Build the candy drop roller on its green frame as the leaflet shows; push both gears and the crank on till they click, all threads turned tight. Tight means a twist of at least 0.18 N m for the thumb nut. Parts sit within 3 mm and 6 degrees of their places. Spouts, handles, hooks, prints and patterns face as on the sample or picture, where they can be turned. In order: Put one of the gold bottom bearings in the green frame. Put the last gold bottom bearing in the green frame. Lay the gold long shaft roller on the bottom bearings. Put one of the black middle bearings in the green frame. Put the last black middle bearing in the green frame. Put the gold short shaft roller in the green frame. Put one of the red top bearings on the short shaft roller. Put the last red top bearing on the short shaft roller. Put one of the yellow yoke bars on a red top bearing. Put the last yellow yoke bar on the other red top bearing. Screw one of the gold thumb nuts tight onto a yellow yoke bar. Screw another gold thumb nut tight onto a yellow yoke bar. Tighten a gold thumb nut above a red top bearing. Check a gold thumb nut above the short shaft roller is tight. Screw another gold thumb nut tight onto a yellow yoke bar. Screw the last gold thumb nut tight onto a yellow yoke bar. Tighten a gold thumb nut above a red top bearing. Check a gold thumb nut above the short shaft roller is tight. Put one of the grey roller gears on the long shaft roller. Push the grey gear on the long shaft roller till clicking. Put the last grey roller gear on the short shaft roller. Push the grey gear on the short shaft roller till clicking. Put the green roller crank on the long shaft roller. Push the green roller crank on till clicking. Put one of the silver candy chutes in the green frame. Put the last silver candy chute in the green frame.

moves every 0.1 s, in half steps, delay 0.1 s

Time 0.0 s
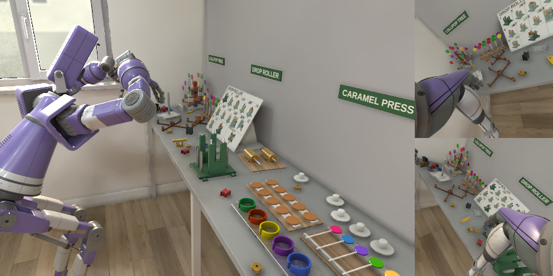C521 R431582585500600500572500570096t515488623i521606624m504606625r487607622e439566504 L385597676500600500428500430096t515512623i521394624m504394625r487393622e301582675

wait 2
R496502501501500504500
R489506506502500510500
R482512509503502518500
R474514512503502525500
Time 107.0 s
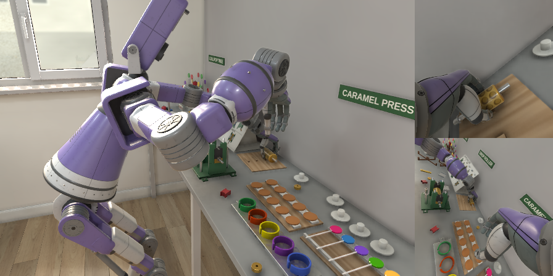C521 R545570454500600500548500588038t515520624i521573625m504573626r487574622e485555390 L574643573501600500403501476036t515478624i521428625m504427625r487427622e480575591

hold
hold
L498496501
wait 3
L498474501
L497450499
L492420495499506498500
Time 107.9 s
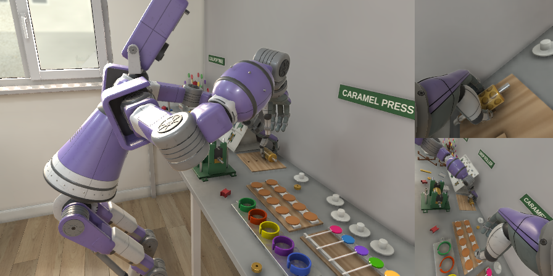C521 R546570454500600500548500588038t515520624i521573625m504573626r487574622e485555390 L573642574500600500403500476036t516479624i521428625m504428625r487428622e480575592

L479400489500518500500
L456410485500534500500e465452554
L440426478500546500500e452460561
L429448475500552500500e449472558
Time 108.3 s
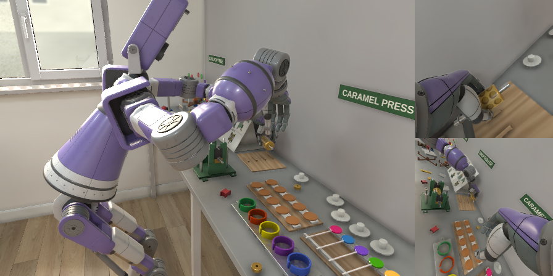C521 R546570454500600500548500588038t515520624i521573625m504573626r487574622e485555390 L567625571501600500400501492036t516479624i521428625m504428625r487428622e476567600

L430452473500554500500e449478551
L430454473500556500500t500464487r501506498e455480540
L429454471498556501500e458484535
L430456473498554501500e462484529
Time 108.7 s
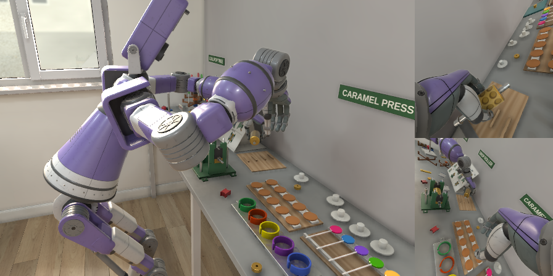C521 R545570454500600500548500588038t515520624i521573625m504573626r487574622e485555390 L553617566501600501404501530036t516479624i521428625m504428625r488428621e466563610

L430460473500554500500e463490527
L429456471500556500500e464490524
L430458473500556500500e471492519
L433458474498556501500e479492512
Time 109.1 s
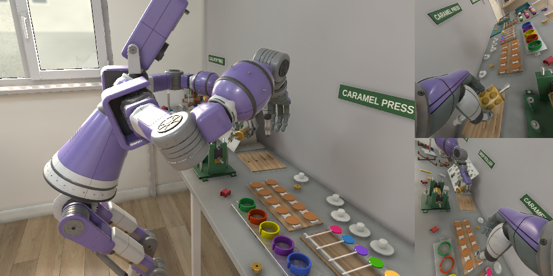C521 R545570454500600500548500588038t515520624i521573625m504573626r487574622e485555390 L538611561501600500422500563035t516479624i521428625m504428625r488428621e458561616

L440460476498554501500e486496507
L445462478498554501500e491496505
L447470479501554502500e500502500
L452470481500554500500e504498499
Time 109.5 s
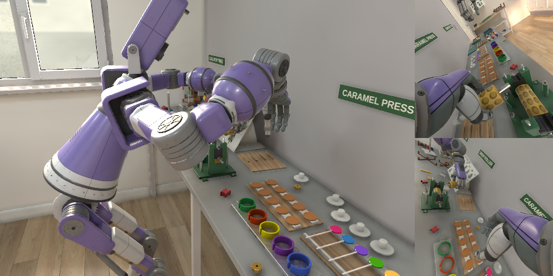C521 R545570454500600500548500588038t515520624i521573625m504573626r487574622e485555390 L526604557501600500452501587035t516479624i521428625m504428625r488428621e454560618

L459470481500554500500e511496494
L462476484501554502500e514498493
L467474485501554502500e519498489
L472480487501554502500e526500484
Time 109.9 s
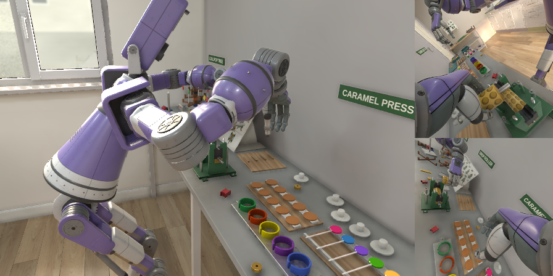C521 R545570454500600500548500588038t515520624i521573625m504573626r487574622e485555390 L517600553501600500487500599035t516479624i521428625m504428625r488428621e456560617

L476482488498554501500e531498480
L479486491498554501500e531498480
L483488494500554500500e534496477
L485490495503554501500e535498474
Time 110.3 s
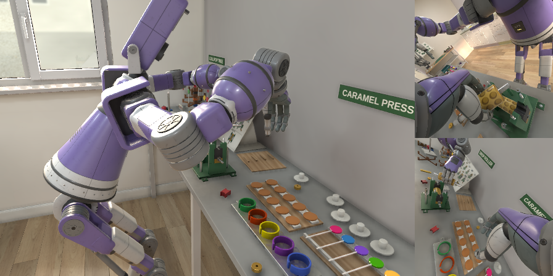C521 R545570454500600500548500588038t515520624i521573625m504573626r487574622e485555390 L513598551501600499526500597035t516479624i521428625m504428625r488428621e461560614

L487488494502552499500e536494471
L487490494500554500500t499464487i499521494m501512497r500505499e533496473
L487490494500552500500e531494474
L487490494501554502500e532494471
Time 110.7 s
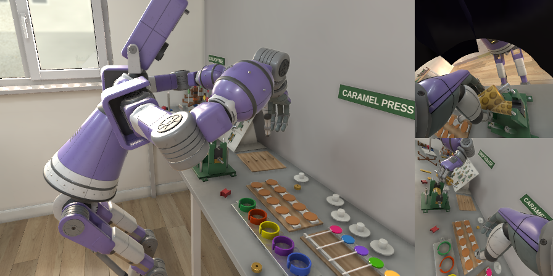C521 R545570454500600500548500588038t515520624i521573625m504573626r487574622e485555390 L510597550501600499560500580036t515479624i521428625m504428626r488428621e467560609

L487488494503552501500e528492472
L488488496502554499500e526486473
L488490496500552500500e519472478
L490490495500542500500e515464482
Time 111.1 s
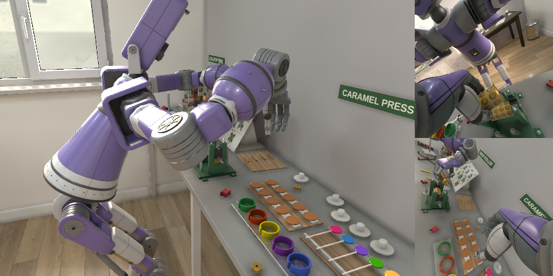C521 R545570454500600500548500588038t515520624i521573625m504573626r487574622e485555390 L508596550501600500586499552036t514479624i521428625m504428626r487427621e473559603

L492490496500528500500e508466488
L495492498500516500500e502476495
Le501488497
hold
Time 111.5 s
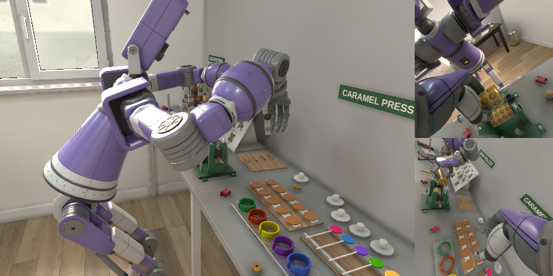C521 R545570454500600500548500588038t515520624i521573625m504573626r487574622e485555390 L506596549500600499594500535036t514479624i521428625m504428626r487427621e475554600

hold
Lt502464487
hold
hold
L500494500
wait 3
R497494499 L499488498e503514497
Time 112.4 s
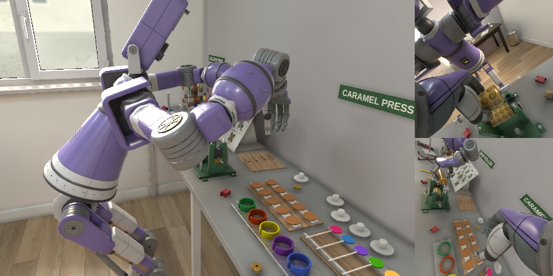C521 R545570454500600500548500588038t515520624i521573625m504573626r487574622e485555390 L506596549500600500594500535036t514479624i521428625m504428626r487427621e476553600

R497480499e500484500 L499472498501500497500e504534492
R497460499501500497500e500470500 L498454501e502522489
R498446501e503462503 L498440501e500486487
R497448499e503460503 L497444499e496458491
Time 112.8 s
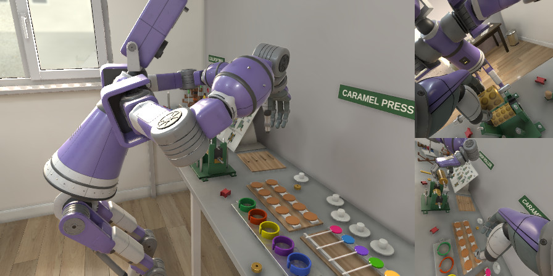C521 R545566454501600500548499588038t515520624i521573625m504573626r487574622e485552390 L506592549501600500594499535036t514479624i521428625m504428626r487427621e476558599

R497460499e501464502 L499454498e495454491
R499464498e501466502 L500458500e493454492
R500466500e501468502 L500458500e492452490
R500472500e503474503 L497464499e490454491
